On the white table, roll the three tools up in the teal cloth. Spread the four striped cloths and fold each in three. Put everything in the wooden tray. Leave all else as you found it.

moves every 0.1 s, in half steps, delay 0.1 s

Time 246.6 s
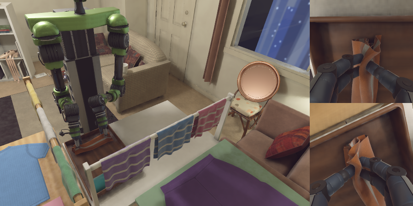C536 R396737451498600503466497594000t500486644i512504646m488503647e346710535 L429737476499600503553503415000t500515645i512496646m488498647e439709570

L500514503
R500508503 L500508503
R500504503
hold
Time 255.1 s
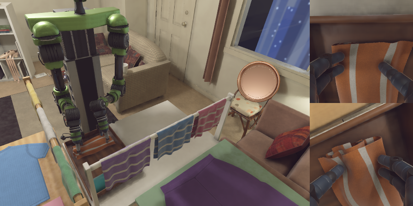C536 R396743451498600505467495594060t500461645i512537647m488537647e346709536 L430743477498600505552505415055t500537645i512464647m488464647e439709571

hold
Rt500501500
R501498502 L501498502
R500492503i500499500m500499500 L501492502t500499500i500501500m500501500
R500482503t500505500i500496500m500496500 L502482503497500500500
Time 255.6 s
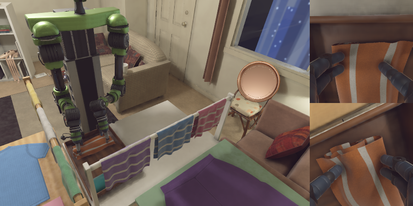C536 R396743451498600505467495594061t500461645i512539647m488538647e346709536 L430743477498600505552505415055t500537645i512464647m488464647e439709571

R498474501499500498500t500514498i500489499m500489499 L502474503
R500466500t500523495i500482497m500482497 L504466505t500497500i500502500m500502500
R500464500t500499500i500499500m500499500 L505464503t500493499i500506499m500506499
R501462502 L505462503499500498500t500497500i500503500m500503500
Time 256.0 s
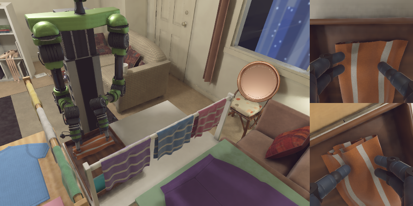C536 R396739451499600504467495594032t500477643i512526645m488526645e346710535 L430739477498600504552504415052t500535645i512466647m488466647e439709571

R501462502497500500500t500492502i500504501m500504501 L505464503t500501500i500500501m500500501
R501466502t500496501i500503500m500503500 L505466503i500498501m500498501
R501472502m500502500 L504472505i500499500m500499500
R501482502 L502482503
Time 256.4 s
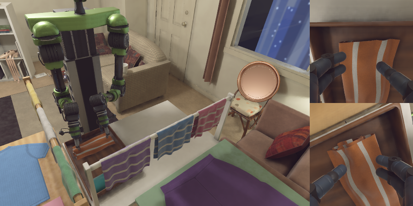C536 R396732451499600503467497594049t500466645i512532646m488532646e347710533 L431732477498600503552504415050t500534645i512467647m488467647e439709569

hold
L501496502
hold
hold
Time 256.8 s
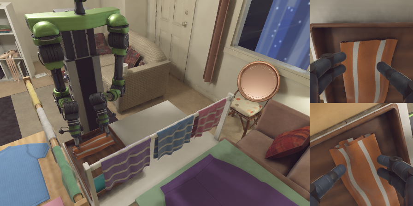C536 R396731451499600503467497594050t500466645i512533646m488533646e348710533 L431731477498600503552504415050t500534645i512467647m488467647e439709569

hold
R505502496t500501500m500499500 L503504498i500501500m500501500
R510502490t500506499i500496500m500496500 L505506491t500495499i500504499m500504499
R517506479503500500500t500503500i500497500m500497500 L511510481t500497501i500503500m500503500
R522508473t500506499i500495499m500496499 L513512474497498500500t500493499i500505499m500505499
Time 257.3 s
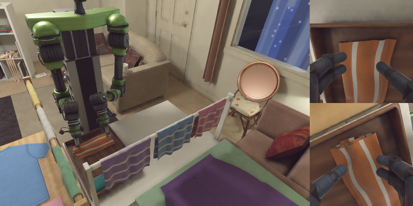C536 R398731450499600504467496594044t500470645i512531646m488530646e349710531 L432732476498600503552504415044t500531645i512470646m488470646e439709568

R525510470503498500500t500513497i500489498m500489498 L514514473t500498501i500502501m500502501
R526512472503498500500t500504500i500496500m500496500 L514516473t500494499i500505500m500505500
R523514474i500497501m500497501 L514516476500498500500t500499501i500502501m500502501
R521516478501498502500t500501501i500499501m500499501 L514518476500498500500t500493499i500505499m500505499
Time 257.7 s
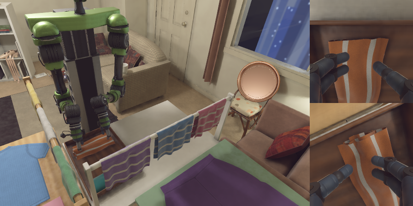C536 R402733445499600506466494594032t500476644i512525646m488525646e353711525 L434734471498600503553503415035t500526645i512474647m488474647e439708565

R516518482501500502500t500501501 L514520479t500499501i500502500m500502500
R513520484503500500500t500504499i500497499m500497499 L514522482499498498500t500494499i500506499m500506499
R511522488503500500500t500511497i500490498m500490498 L512522483t500500501i500502500m500502500
R508524491503498500500t500503501i500496501m500496501 L512520483499496498500t500494498i500504499m500504499
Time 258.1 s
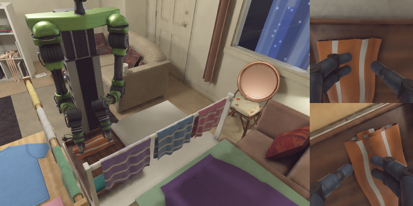C536 R404736442498600507466493594023t500481644i512521645m488520645e355711522 L437737468499600503554503416027t500522645i512478646m488478646e439708563

R506524495i500498501m500498501 L512522486t500501501i500500501m500500501
R503526498t500503500i500498500m500498500 L510524487
R502526499500500500500t500499500i500500501m500500501 L507524492t500503501
R501526502m500501500 L505524496
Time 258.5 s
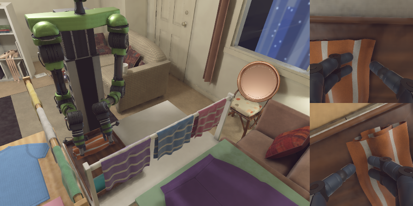C536 R405740441498600508465492593017t500484645i512518646m488517646e355711522 L438740465499600503556503417027t500523646i512478647m488478647e440707561

R500524503t500497501i500501500 L502522499
R500520503 L501520502
R500516503 L501516502
R500512503 L500512503
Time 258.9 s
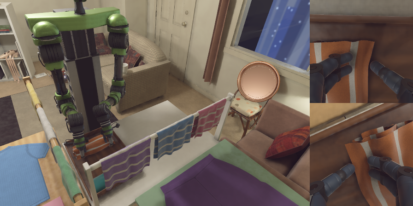C536 R405743441497600508465492593021t500481645i512518646m488519646e354711522 L439743465499600503555503417028t500523646i512478647m488478647e440707562

hold
L498504501
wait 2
Rt500505500i500496500m500496500 Lt500495500i500506500m500506500
hold
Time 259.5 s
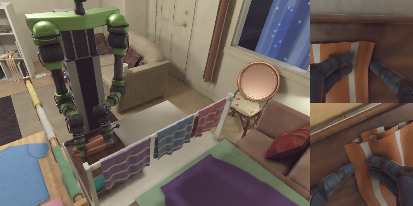C536 R405744441498600508465492593021t500481646i512518646m488519646e354711523 L439744465499600503555503417028t500523646i512478647m488478647e440707562

Rt500505500i500496500m500496500 Lt500495500i500506500m500506500
Rt500505500i500496500m500496500 Lt500495500i500506500m500506500
Rt500505500i500496500m500496500 L501504502t500495500i500506500m500506500
Rt500505500i500496500m500496500 Lt500495500i500506500m500506500
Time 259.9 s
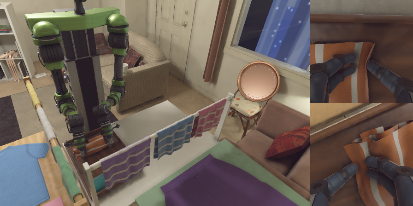C536 R405744441498600508465492593010t500487646i512514646m488514646e354711523 L438744465499600503555503417014t500516646i512485647m488485647e440707562

Rt500506500i500495500m500495500 Lt500495500i500506500m500506500
Rt500506500i500495500 Lt500495500i500506500m500506499
Rt500506500i500495500m500495500 Lt500495500i500505500m500507499
Rt500506500i500495500m500495500 Lt500495500i500506500m500506500
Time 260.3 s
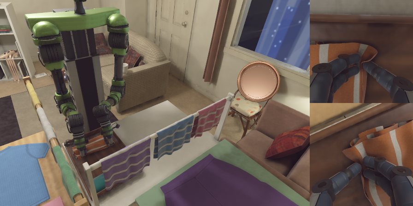C536 R405744441498600508465492593000t500493646i512509647m488509647e354711523 L439744465499600503555503417002t500511646i512492647m488492647e440707562

Ri500495500m500495500 Lt500494500i500506500m500506500
R500504500t500504499i500494500m500494500 Lt500498499i500502499m500507499
R500504500i500493499m500493499 Lt500488495i500509496m500509496
Rt500507497i500495498m500495498 Lt500480490i500516493m500515493
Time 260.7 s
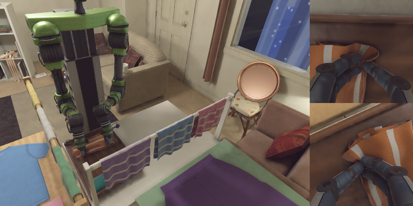C536 R405744441498600508465492593000t500495647i512507648m488507648e354711523 L439744465499600503555503417000t500511647i512493648m488495648e440707562

Rt500515492i500489494m500489494 Lt500474486i500520490m500519490
Rt500522487i500483491m500483491
Rt500524485i500481490m500481490
Rt500522486i500482491
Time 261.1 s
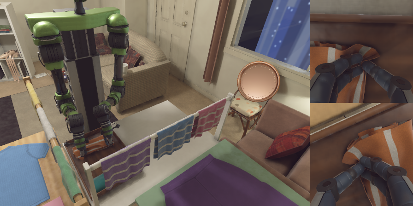C536 R405744441498600508465492593000t500497646i512505647m488504647e354711522 L439744465499600502555503417000t500510646i512494647m488496647e440707562

Rt500522487
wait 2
R495496507497500500500 L496498508497500500500
R493488511496500498500 L491488515496500498500
R490474516491500495500 L487474523493500495500
R488462520487500493500 L486460527492500493500t500477487
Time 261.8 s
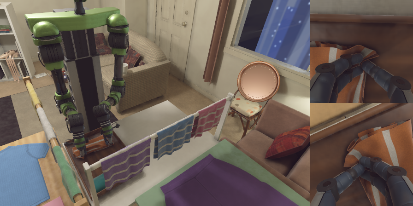C536 R404743441498600507465493593000t500498646i512505647m488503646e354711523 L438743465499600502555502417000t500508646i512495647m488496647e440708563

R489452522485500491500 L488452527491500492500
R493446521484500492500 L490446526489500493500
R498442517484500492500 L495442519489500493500
R503440513484500492500 L498440517489500493500
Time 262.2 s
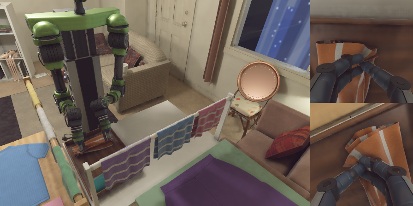C536 R403735445503600499465502594000t500498645i512505647m488503646e350711529 L436735469504600496555494417000t500508646i512495647m488496647e439709567

R506438511485500491500 L504436512491498492500
R511434507485498491500 L510432510488496492500i500518491
R518428504487498490500 L519428505488494492500
R528422500487496490500 L528424500487494490500
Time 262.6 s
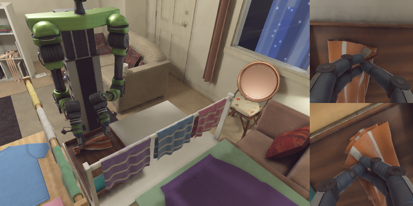C536 R404725446508599490465512593000t500498646i512505647m488503646e348710530 L437724471508599490556487418000t500508646i512495647m488496647e439709568

R536418497487496490500 L537420499487494490500
R542416495485496491500 L543416494487494490500
R546416494485498491500 L546416494485494491500
R548418493487498490500t500519488 L548416493485494491500
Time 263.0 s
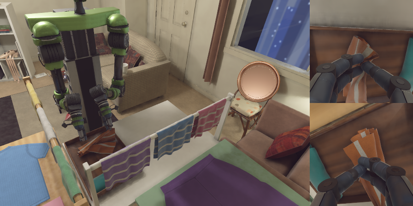C536 R410711445513598483464521591000t500500645i512503646m488503646e352711525 L443711470513598483558478421000t500508646i512495647m488496647e439708565

R548418493486498488500 L548418493485494491500
R549420491486498488500t500495501i500501500m500501500 L549420491484494490500
R548420490484498490500 L550422489484494490500
R551422487484498490500 L548422487484496490500
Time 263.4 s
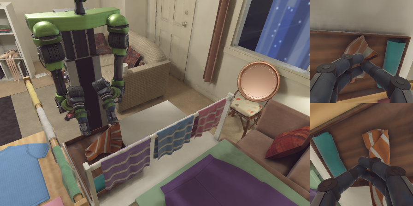C536 R418698443519595475465530589000t500497645i512504646m488504646e359711517 L451698468519595475559469425000t500508646i512495647m488496647e439707560

R553424486483498488500t500504497i500496498m500496498 L553424486484496490500
R554424485484498487500t500504498 L554422485483496488500
R556424484484498487500t500501500i500498500m500498500 L556424484483496488500
R556424484484500487500t500501500i500498500 L556424484481494489500
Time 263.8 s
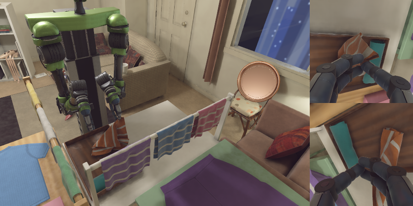C536 R426685440525591467466540585000t500497645i512504646m488504646e368710510 L459685465525591468558459430000t500508646i512495647m488496647e440705555

R558424482484500490500t500501500i500499500m500499500 L556426484483494491500
R557426485484500490500t500500499 L557424485481494489500
R557426485483498488500t500500499m500500499 L557424485483496488500
R557426488483496488500 L557424488481496489500
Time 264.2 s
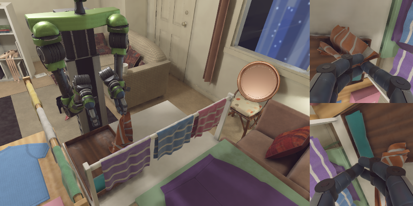C536 R436673437531586460468549581000t500495645i512504647m488503647e378707503 L469673462531586460558450436000t500508646i512495647m488496647e442703549

R557424488481496489500t500502499m500499499 L557426488481496489500
R558424490481496489500t500503499i500498499m500498499 L558426490481496489500
R558426490481496489500m500498500 L559426491481496489500
R559426491480496488500 L559426491481496489500
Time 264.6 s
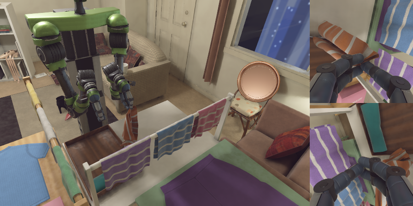C536 R445661435537580453470558575000t500496645i512503646m488504646e387703498 L478661460537580453556440442000t500508646i512495647m488496647e446700543

R559428491480496488500t500502500 L558426492480496488500
R559426494480496488500i500499500 L558426492480496488500
R558426492481496489500t500501500m500499500 L558426492480496488500
R559428494481496489500i500499500 L558430492481498489500
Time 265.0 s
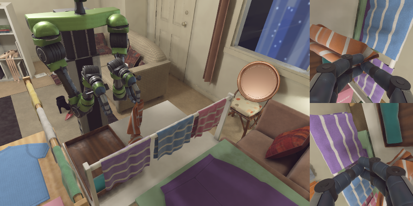C536 R455649433542572445473568568000t500496645i512504647m488503647e396698496 L488648458542572445553431450000t500507645i512495647m488496647e450697538

R551440493483498491500t500500499i500500499m500500499 L552440495483498491500
R540452496487498493500t500499500 L542454498487498493500
R524472499t500501500i500499500m500499500 L524470499
Rt500503499i500498499m500498499
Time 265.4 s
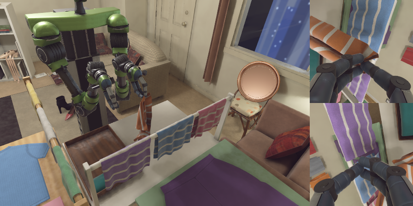C536 R463639431546565440475574562000t500495645i512504646m488504646e402694494 L496639457546565440550425457000t500507645i512495647m488496647e454694535

Rt500502499 Lt500478488
Rt500501500i500499500m500499500
Rt500501500i500499500m500499500
hold
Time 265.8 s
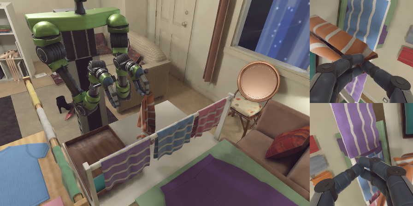C536 R464638431547565440475575561000t500496645i512504647m488504647e402694494 L497637457547564440550424458000t500507645i512495647m488496647e454694535

Rt500501500
Rm500499500
Ri500499500
Rt500500499
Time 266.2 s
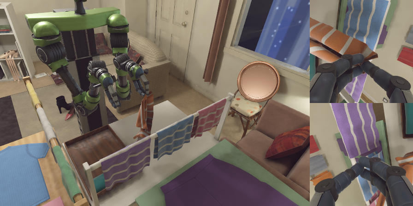C536 R464638431547565440475575561000t500496646i512504647m488504647e402694494 L497637457547564440550424458000t500507645i512495647m488496647e454694535

Rt500499500i500500499m500500499 L500500503
hold
Rt500501499i500499499m500499499
Rt500502499i500498499m500498499
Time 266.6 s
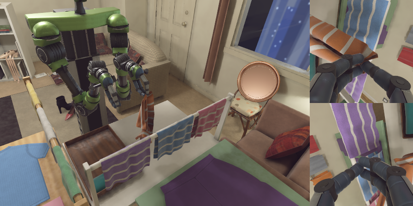C536 R464638431547565440475575561000t500495645i512504646m488504646e402694494 L497637457547564440550424458000t500507645i512495647m488496647e454694535

Rt500503499
hold
hold
hold
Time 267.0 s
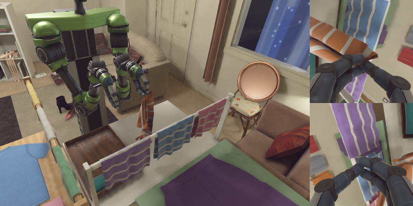C536 R464638431547565440475575561000t500496645i512504646m488504646e402694494 L497637457547564440550424458000t500507645i512495647m488496647e454694535

Rt500501500i500498500
hold
hold
Ri500499499m500499500
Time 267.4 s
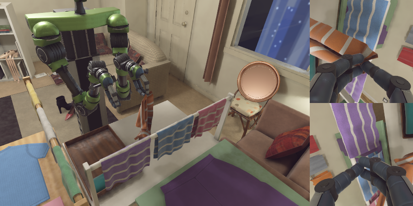C536 R464638431547565440475575561000t500496645i512504647m488504646e402694494 L497637457547564440550424458000t500507645i512495647m488496647e454694535

Rt500501499
hold
hold
Rt500502499m500498499
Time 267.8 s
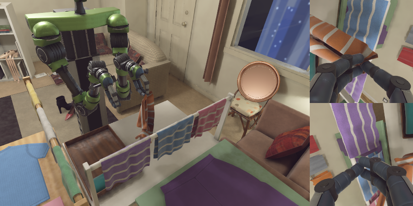C536 R464638431547565440475575561000t500496645i512504646m488504647e402694494 L497637457547564440550424458000t500507645i512495647m488496647e454694535

Ri500498499
hold
hold
hold
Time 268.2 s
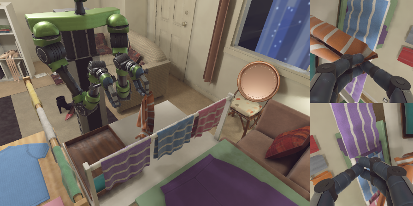C536 R464638431547565440475575561000t500496645i512504646m488504646e402694494 L497637457547564440550424458000t500507645i512495647m488496647e454694535

hold
hold
hold
hold
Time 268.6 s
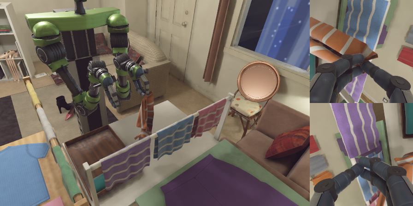C536 R464638431547565440475575561000t500496645i512504646m488504646e402694494 L497637457547564440550424458000t500507645i512495647m488496647e454694535

hold
hold
hold
hold
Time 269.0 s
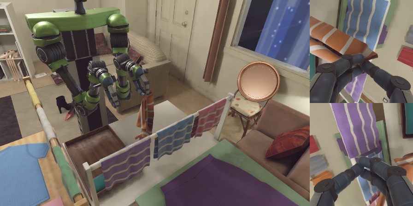C536 R464638431547565440475575561000t500496645i512504646m488504646e402694494 L497637457547564440550424458000t500507645i512495647m488496647e454694535

hold
hold
hold
hold
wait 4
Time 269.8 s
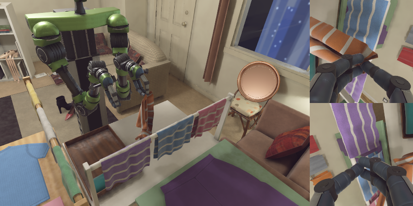C536 R464638431547565440475575561000t500496645i512504646m488504646e402694494 L497637457547564440550424458000t500507645i512495647m488496647e454694535

hold
hold
hold
hold
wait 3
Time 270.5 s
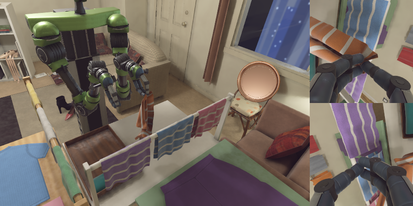C536 R464638431547565440475575561000t500496645i512504646m488504646e402694494 L497637457547564440550424458000t500507645i512495647m488496647e454694535

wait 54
R495514509501500502500 L498518507
R490532516505502503500i500498500 L500536513501500502500
R481556525512502508500t500499500i500501500m500501500 L502562522504500502500
R478572533516502510500t500497500i500503500m500503500 L505580529505500503500
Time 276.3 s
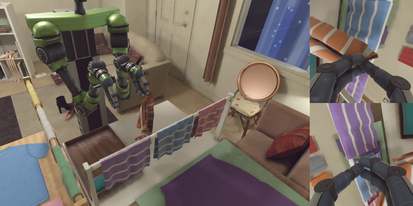C536 R463642433545567441474573563000t500495645i512504646m488504646e400696496 L497642458547565440550425457000t500507645i512495647m488496647e454696538

R476582534520502512500t500491500i500509500m500509500 L507594535507500505500
R478586533521502514500t500495500i500505500m500505500 L509598534508500507500
R483586526521502514500t500492500i500508500m500508500 L513596533508500507500
R489584522521502514500i500505500m500505500 L518592529507500505500
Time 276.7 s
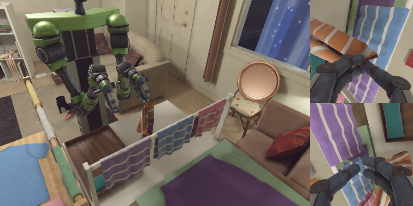C536 R459655438540576448470564571006t500488645i512511646m488511646e394700500 L499657463544569443552428454000t500507645i512495647m488496647e452703551

R496582514520502512500t500495500i500505500m500505500 L522590528505500506500
R502580509518500514500t500496501i500504501m500504501 L524588524505500509500
R506576508517498512500 L527586524502500512500
R510574510516498513500t500498500i500503500m500503500 L529584523503500513500
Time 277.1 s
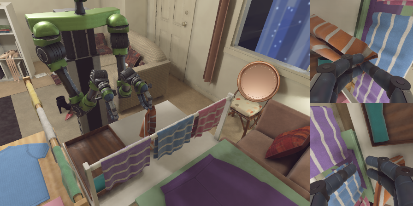C536 R459668440534583457466554577017t500483646i512516647m488516647e390702502 L502671467541572444556432453000t500507645i512495647m488496647e451707562

R514574512516498513500 L531584526502498512500
R518572514516498513500t500498500i500502500m500502500 L531582526502498512500
R521572517516496513500 L532580528502500512500
R525570519516496513500t500498500i500502500m500502500 L535578528500500513500
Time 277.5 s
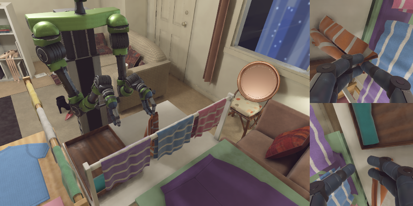C536 R462679442528589465461544581021t500481645i512518647m488518647e389703503 L508684471537575445560436452000t500507645i512495647m488496647e450709571

R527568522516496513500 L536578530501500514500
R531566524516496513500t500498500i500502500m500502500 L536576530502500512500
R533564525516496513500 L538574531502500512500
R534562527516498513500t500498500i500502500m500502500 L538572531502500512500
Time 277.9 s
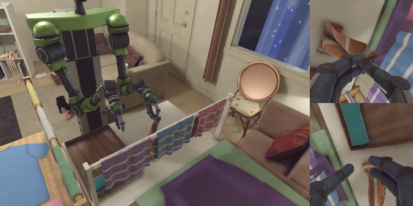C536 R467690446522594473456534583025t500479645i512520647m488520647e390703504 L514696476531578446565441452000t500507645i512495647m488497647e449710578

R535560528516498513500 L540568532502500512500
R536558530514498512500 L540566532502500512500
R533548525513496510500t500499500 L536556530502498512500
R526538520509498508500 L529544523
